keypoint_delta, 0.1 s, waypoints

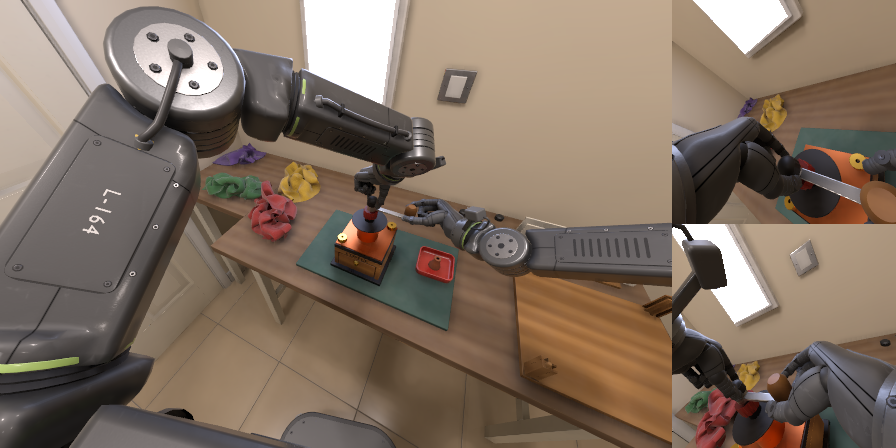R 168 346 387, -85 36 38, 41 0 91, 18, tips 13 18 104, 13 61 105, 5 36 62, -8 34 56, -18 33 50. L 89 339 425, 0 100 0, 41 0 -91, 14, tips 13 -20 105, 13 -56 106, 6 -36 62, -8 -33 55, -18 -33 50. Base. Camera 575, 0 70 71, 100 0 0

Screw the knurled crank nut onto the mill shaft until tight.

R499499501502501503498501495t500500501i500500500m501501499r500500499l500500500 L499500500493500511508500487t501492498i501507498m500500499r500500499l500500499 B500500500
